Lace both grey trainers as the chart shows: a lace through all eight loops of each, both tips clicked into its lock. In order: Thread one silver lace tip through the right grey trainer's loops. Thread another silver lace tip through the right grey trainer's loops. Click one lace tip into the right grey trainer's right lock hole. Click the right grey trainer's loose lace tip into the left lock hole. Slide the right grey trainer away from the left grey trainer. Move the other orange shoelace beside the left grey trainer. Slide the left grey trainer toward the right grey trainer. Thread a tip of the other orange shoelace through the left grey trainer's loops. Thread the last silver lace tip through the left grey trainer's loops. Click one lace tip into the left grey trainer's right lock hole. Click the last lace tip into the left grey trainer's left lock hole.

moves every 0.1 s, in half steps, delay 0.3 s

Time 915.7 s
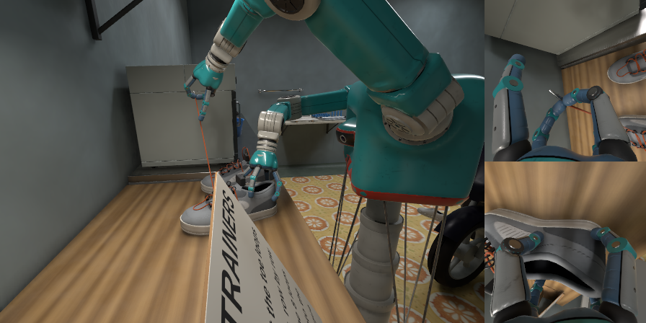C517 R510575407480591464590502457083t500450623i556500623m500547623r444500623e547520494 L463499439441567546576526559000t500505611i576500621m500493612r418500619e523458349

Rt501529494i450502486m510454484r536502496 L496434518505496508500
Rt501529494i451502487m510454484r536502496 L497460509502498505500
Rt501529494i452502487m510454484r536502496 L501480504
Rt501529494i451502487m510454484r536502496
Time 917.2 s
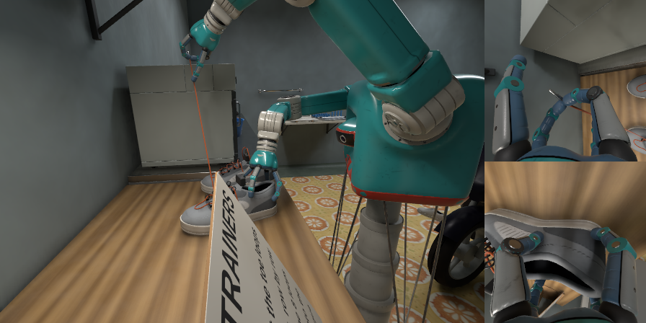C517 R510575407480591464590502457083t500450623i556500623m500547623r444500623e547520494 L461477445434559547571527565000t500505611i576500622m500493612r423500622e526454355

Rt501529494i451502487m510454484r536502496 L486594461512430455500
Rt501529494i451502486m510454484r536502496 L485606454512422449500e483518541
Rt501529494i451502487m510454484r536502496 L483608453512422449500e476528542
Rt501529494i451502487m510454484r536502496 L481610453513420447500e466542541
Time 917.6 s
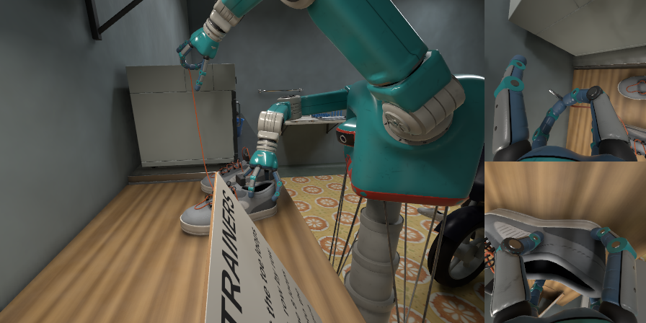C517 R510575407480591464590502457083t500450623i556500623m500547623r444500623e547520494 L459489440435569531553512584000t500505611i576500622m500493612r423500622e525455359

Rt501529494i451502486m510454484r536502496 L482612451513418447500
Rt501529494i451502486m510454484r536502496 L482612451512418449500
Rt501529494i451502487m510454484r536502496 L482610451511420451500
Rt501529494i451502487m510454484r536502496 L483606452513418453500
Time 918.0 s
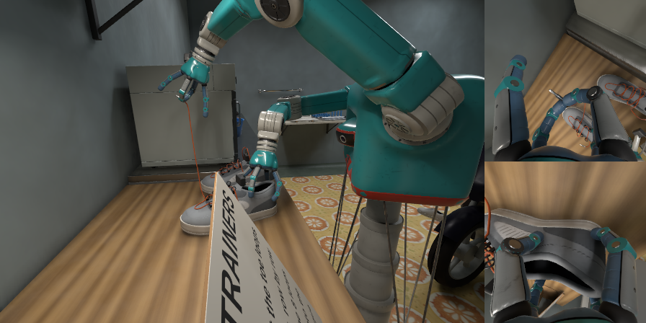C517 R510575407480591464590502457083t500450623i556500623m500547623r444500623e547520494 L455510431452588508505494600000t500505611i576500622m500493612r423500622e520460366

Rt501529494i451502487m510454484r536502496 L490600452514410462500
Rt501529494i451502487m510454484r536502496 L500584458510402478500
Rt501529494i451502487m510454484r536502496 L512568460507396488500
Rt501529494i451502487m510454484r536502496 L525552466503398491500e498500471
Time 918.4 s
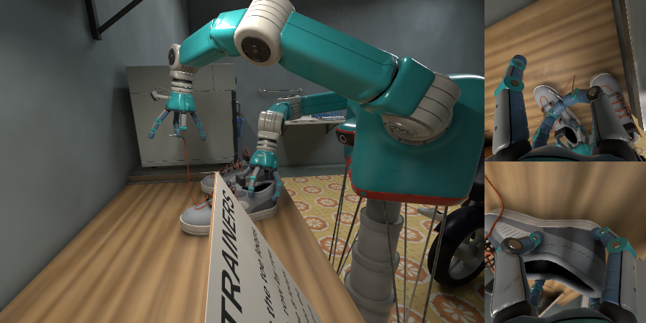C517 R510575407480591464590502457083t500450623i556500623m500547623r444500623e547520494 L452535420488599498445495583000t500505611i576500622m500493612r423500622e511476372

Rt501529494i451502486m510454484r536502496 L539538469504404484500e503490467
Rt501529494i452502487m510454484r536502496 L559522472510412472500
Rt501529494i451502487m510454484r536502496 L573514473517426464500
Rt501529494i451502486m510454484r536502496 L580512472522440463500
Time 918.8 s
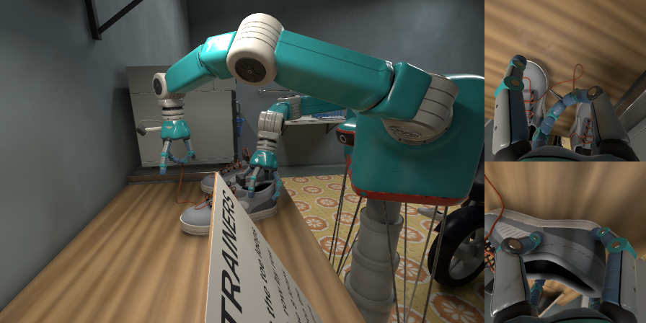C517 R510575407480591464590502457083t500450623i556500623m500547623r444500623e547520494 L455552411504600501401504515000t500505611i576500622m500493612r423500622e508482366

Rt501529494i451502487m510454484r536502496 L578518473525456471500
Rt501529494i451502487m510454484r536502496 L570526472528470480500
Rt501529494i451502487m510454484r536502496 L561528473526480488500
Rt501529494i451502487m510454484r536502496 L547526475519488494500
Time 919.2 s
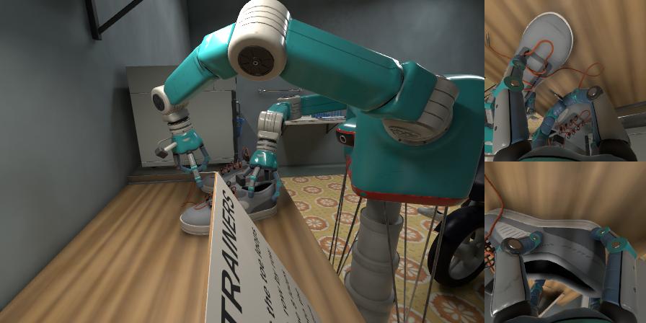C517 R510575407480591464590502457083t500450623i556500623m500547623r444500623e547520494 L471556406524595521410530467000t500505611i576500622m500493612r423500622e510481348

Rt501529494i452502487m510454484r536502496 L535520481513492498500
Rt501529494i451502487m510454484r536502496 L520514486
Rt501529494i451502486m510454484r536502496 L512506491
Rt501529494i451502487m510454484r536502496 L506500496500500500500
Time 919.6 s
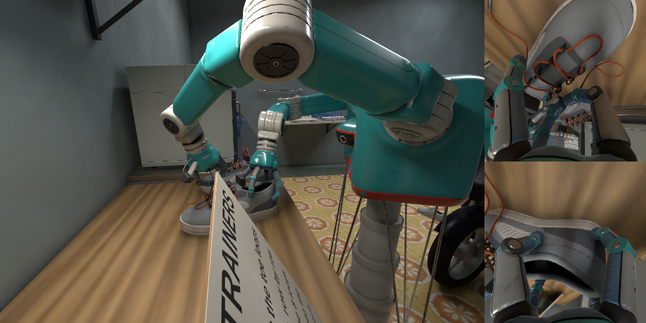C517 R510575407480591464590502457083t500450623i556500623m500547623r444500623e547520494 L481561401527588538418542461000t500505611i576500622m500493612r423500622e513482335

Rt501529494i451502487m510454484r536502496
Rt501529494i451502487m510454484r536502496
Rt501529494i451502487m510454484r536502496
Rt501529494i451502487m510454484r536502496 L501498498
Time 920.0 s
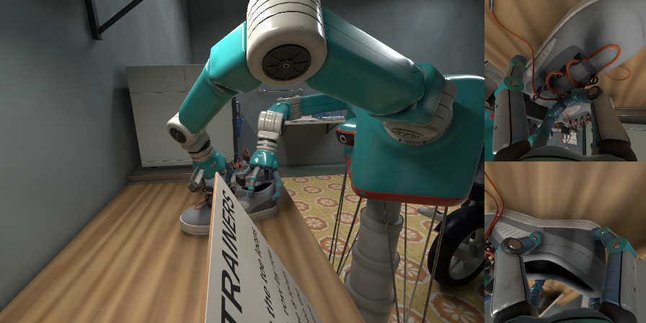C517 R510575407480591464590502457083t500450623i556500623m500547623r444500623e547520494 L484563400526587541419543461000t500505611i576500622m500493612r423500622e515483331

Rt501529494i451502487m510454484r536502496 L503500492
Rt501529494i451502487m510454484r536502496 L507502488
Rt501529494i451502487m510454484r536502496 L509504486
Rt501529494i451502487m510454484r536502496 L511504487498500499500
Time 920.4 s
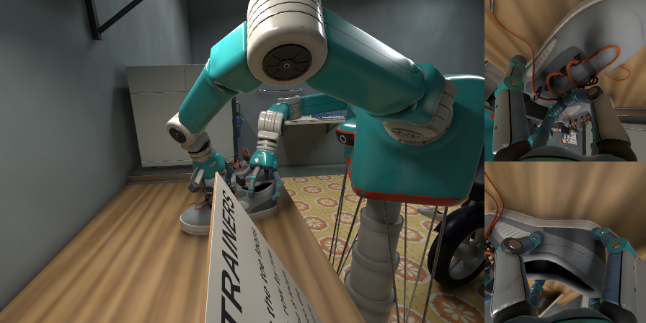C517 R510575407480591464590502457083t500450623i556500623m500547623r444500623e547520494 L484564399526587541419543461000t500505611i576500622m500493612r423500622e515483331

Rt501529494i451502487m510454484r536502496 L512504490
Rt501529494i452502487m510454484r536502496 L510500491498502499500e503494499
Rt501529494i452502487m510454484r536502496 L505496491e501492503
Rt501529494i451502487m510454484r536502496 L504494495494504498500e496496511
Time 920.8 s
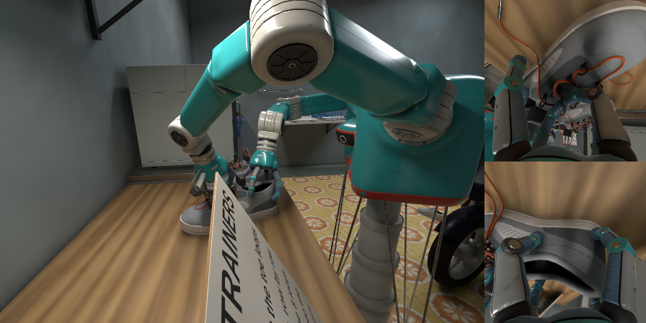C517 R510575407480591464590502457083t500450623i556500623m500547623r444500623e547520494 L486565396526588541419543461000t500505611i576500622m500493612r423500622e516483329

Rt501529494i451502487m510454484r536502496 L501496496487510495500e490494526
Rt501529494i452502487m510454484r536502496 L501496496480514491500
Rt501529494i451502487m510454484r536502496 L505498498478516490500
Rt501529494i451502486m510454484r536502496 L506500496481514493500
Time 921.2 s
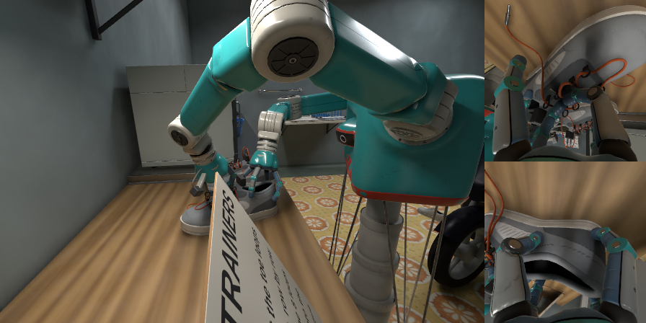C517 R511575407480591464590502457083t500451623i556500623m500547623r444500623e547520493 L487565395530589535418542462000t500505611i576500622m500493612r423500622e515482331

Rt501529494i451502486m510454484r536502496
Rt501529494i451502487m510454484r536502496
Rt501529494i451502487m510454484r536502496
Rt501529494i452502487m510454484r536502496
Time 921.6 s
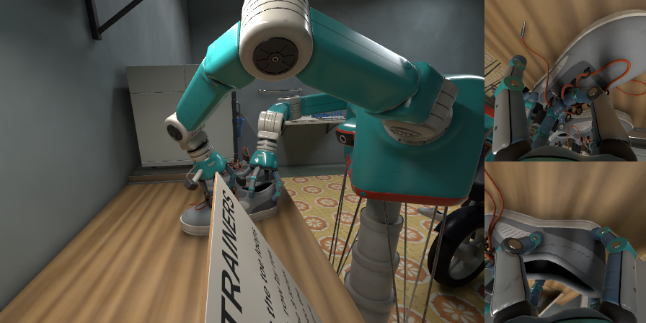C517 R510575407481591463590502457083t500451623i556500623m500547623r443500623e547520493 L487565394537591521417542464000t500505611i576500622m500493612r423500622e512481339

Rt501529494i451502487m510454484r536502496
Rt501529494i451502486m510454484r536502496
Rt501529494i451502487m510454484r536502496 L503498499498500499500t500483483i501500500m500525473r498500499
Rt501529494i452502487m510454484r536502496 L502498501498502499500t500491490i508500496m500517484r492500495
Rt501529494i452502487m510454484r536502496 L501498503498502499500t500502497i514500491m500502495r489500494
Rt501529494i451502486m510454484r536502496 Lt500507500i514500491m500494499r485500490
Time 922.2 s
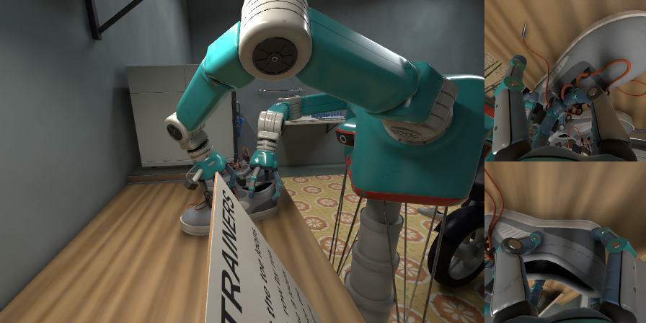C517 R510575407481591463590502457083t500451623i556500623m500547623r443500623e547520493 L487565394537591521417542464000t500505611i576500622m500493612r423500622e512481339

Rt501529494i451502486m510454484r536502496 L501498503t500507500i511500492m500493499r487500490
Rt501529494i451502486m510454484r536502496 L497498508500500500500t500507501i508500494m500493501
Rt501529494i451502487m510454484r536502496 L495500513t500502501i506500495m500497501r497500497
Rt501529494i451502487m510454484r536502496 L495500513r497500497
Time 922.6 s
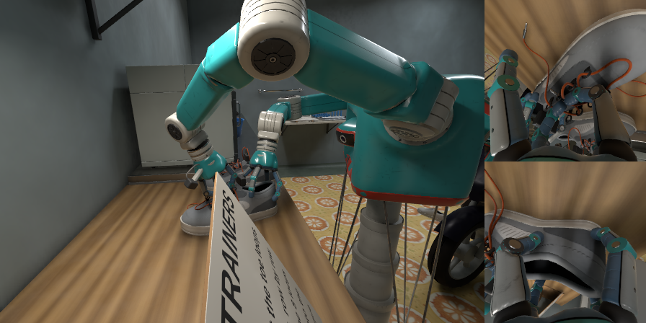C517 R510575407480591463590502457083t500451623i556500623m500547623r443500623e547520494 L487566394537591519417542464002t500508610i587500615m500493610r412500615e512481340

Rt501529494i451502486m510454484r536502496 L497500509t500499500
Rt501529494i451502486m510454484r536502496
Rt501529494i451502486m510454484r536502496 L501498503
Rt501529494i451502486m510454484r536502496
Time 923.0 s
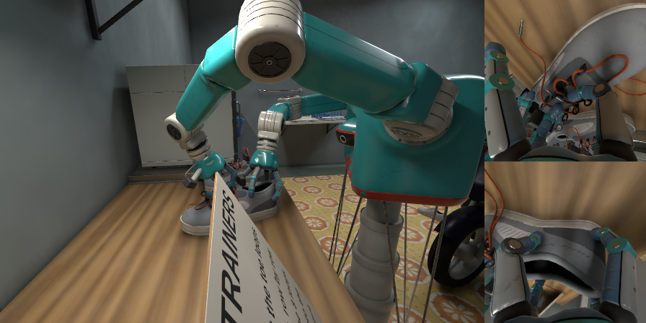C517 R510575407481591463590502457083t500451623i556500623m500547623r443500623e547520494 L486566397538591519417542464013t500513612i596500609m500487611r407500612e511482342

Rt501529494i451502486m510454484r536502496
Rt501529494i451502486m510454484r536502496
Rt501529494i451502486m510454484r536502496
Rt501529494i451502486m510454484r536502496 Lt500495500m500505500
Rt501529494i451502486m510454484r536502496
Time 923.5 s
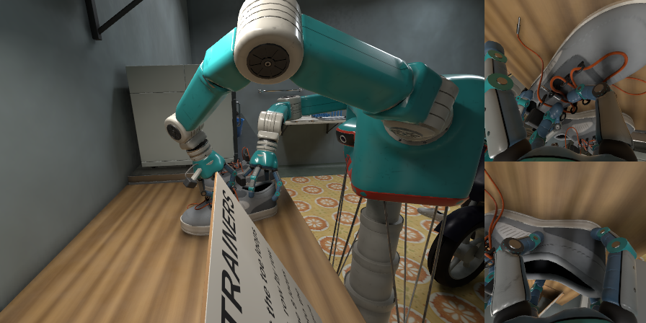C517 R510575407481591463590502457083t500451623i556500623m500547623r443500623e547520494 L486566397538591519417542464013t500513611i596500608m500487611r407500612e511482342

Rt501529494i451502486m510454484r536502496 Lt500495500m500505500
Rt501529494i451502486m510454484r536502496 Lt500495500m500505500
Rt501529494i451502486m510454484r536502496 Lt500495500m500505500
Rt501529494i451502486m510454484r536502496 Lt500495500m500506500
Rt501529494i451502486m510454484r536502496 Lt500494499m500507501
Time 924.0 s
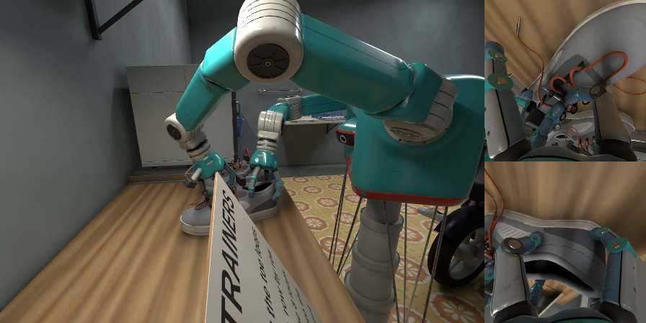C517 R510575407481591463590502457083t500451623i556500623m500547623r443500623e547520494 L486566397538591519417542464004t500508611i596500608m500491611r407500612e511482342

Rt501529494i451502486m510454484r536502496 Lt500496499m500505499
Rt501529494i452502487m510454484r536502496 Lt500491493i498500502m500513490r497500498
Rt501529494i451502487m510454484r536502496 Lt500483484i496500504m500523478r499500500
Rt501529494i451502486m510454484r536502496 Lt500479477i495500504m500529467r503500502
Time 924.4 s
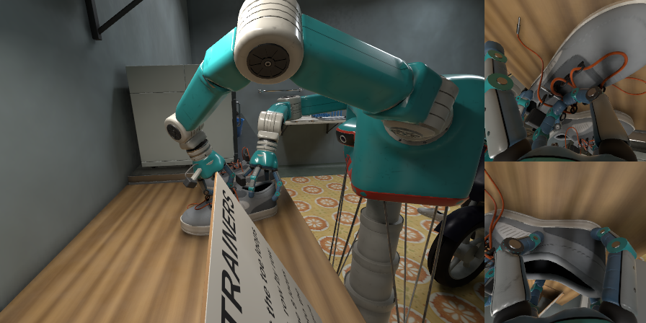C517 R510575407481591463590502457083t500451623i556500623m500547623r443500623e547520494 L486566397538591519417542464000t500505614i596500608m500494615r407500612e511482342

Rt501529494i451502486m510454484r536502496 Lt500479478i495500504r506500505
Rt501529494i451502486m510454484r536502496 Li495500504r506500504
Rt501529494i451502486m510454484r536502496 L501496496i495500504m500528469r503500502
Rt501529494i451502486m510454484r536502496 L505496493i494500504r502500502
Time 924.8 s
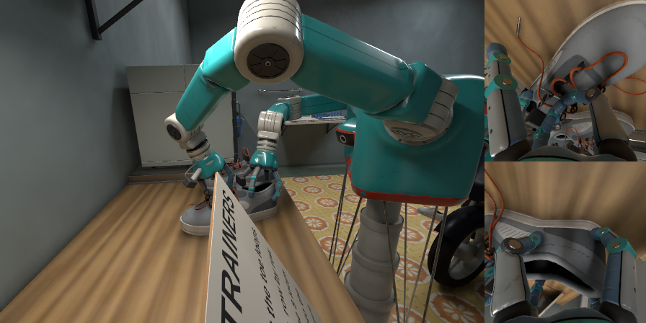C517 R510575407481591463590502457083t500451623i556500623m500547623r443500623e547520494 L486566397538591519417542464000t500504614i593500611m500495613r408500612e511482342

Rt501529494i451502486m510454484r536502496 L505494491i494500504r505500503
Rt501529494i451502486m510454484r536502496 L506494489i495500503r503500502
Rt501529494i451502487m510454484r536502496 L506496489i495500503r501500500
Rt501529494i451502486m510454484r536502496 L505496491
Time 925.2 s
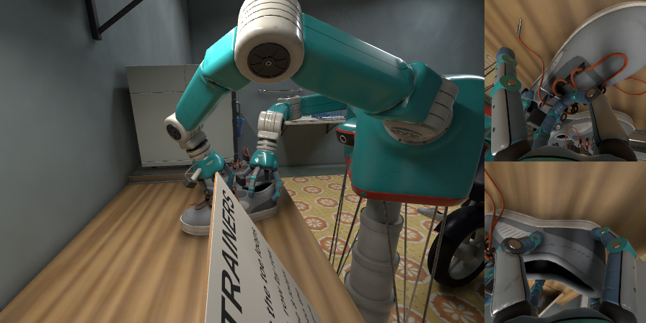C517 R510575407481591463590502457083t500451623i556500623m500547623r443500623e547520494 L487566396538591519417542464000t500504614i586500617m500495613r413500616e511482341

Rt501529494i451502486m510454484r536502496 Li496500502
Rt501529494i452502487m510454484r536502496
Rt501529494i452502487m510454484r536502496 Li497500501
Rt501529494i451502486m510454484r536502496 Li497500501
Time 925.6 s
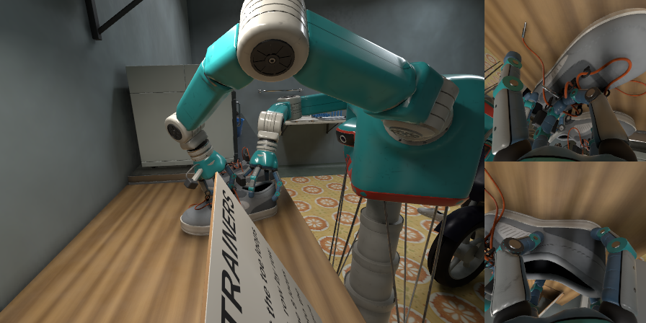C517 R510575407481591463590502457083t500451623i556500623m500547623r443500623e547520494 L487565395537591519417542464000t500504614i581500620m500495614r419500620e512481340

Rt501529494i451502486m510454484r536502496 Li497500501
Rt501529494i451502486m510454484r537502496 L501498498
Rt501529494i452502487m510454484r537502496
Rt501529494i452502487m510454484r537502496
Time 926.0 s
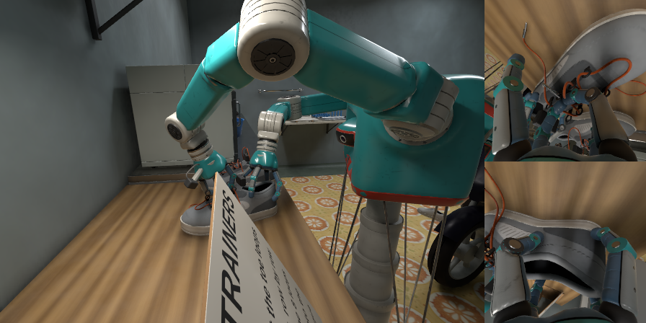C517 R510575407481591463590502457083t500451623i556500623m500547623r443500623e547520493 L487565395538591519417542464000t500504614i577500621m500495614r420500620e512481340

Rt501529494i451502487m510454484r537502496
Rt501529494i451502486m510454484r537502496 Lt500481479m500527470r494500496
Rt501529494i451502487m510454484r537502496 L502498501504502501500t500488486i507500497m500519480r495500497
Rt501529494i452502487m510454484r537502496 L499496502504504501500t500501494i512500494m500503493r490500493
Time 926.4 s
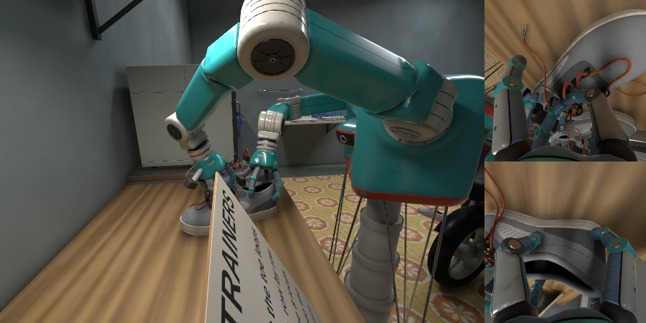C517 R510575407481591463590502457083t500451623i556500623m500547623r443500623e547520493 L487565394538591519417542464000t500504614i576500622m500495614r420500620e512481340

Rt501529494i451502486m510454484r537502496 L496486501496504499500t500508497i514500491m500493497r486500489
Rt501529494i451502486m510454484r537502496 L496480494494502500500t500509499i511500492m500492499r489500491
Rt501529494i451502486m510454484r537502496 L506484477503500514500i509500493m500491500r491500493
Rt501529494i451502486m510454484r537502496 L519498466515498524500t500503501i507500495m500496501e535488426
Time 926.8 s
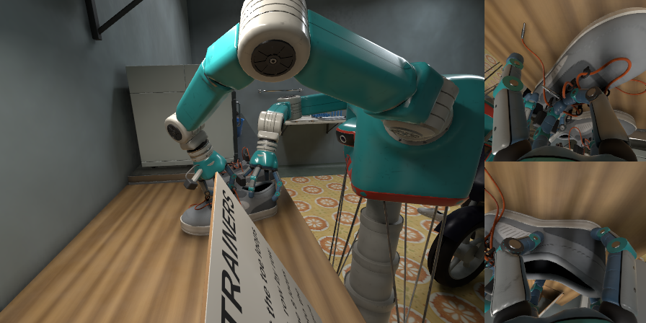C517 R510575407480591463590502457083t500451623i556500623m500547623r443500623e547520494 L487566395537591520416542466000t500505612i582500619m500494612r416500618e512482339

Rt501529494i451502486m510454484r537502496 L518510479517498523500e528504434
Rt501529494i452502487m510454484r537502496 L511516500512500513500t500499500i502500498e511514464
Rt501529494i453502487m510454484r536502496
Rt501529494i451502486m510454484r536502496 L501502503r498500498
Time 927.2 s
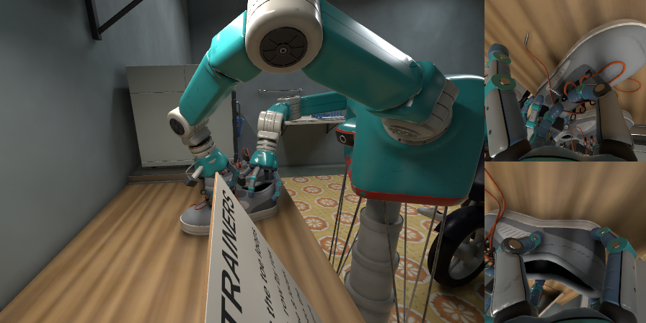C517 R510575407480591463590502457083t500451623i556500623m500547623r443500623e547520494 L488564391529593522412536467014t500514611i594500610m500486611r407500611e516479333

Rt501529494i450502485m510454484r536502496
Rt501529494i453502488m510454484r536502496 L502498501500500500500
Rt501529494i455502489m510454484r536502496
Rt501529494i454502488m510454484r537502496 L502498501
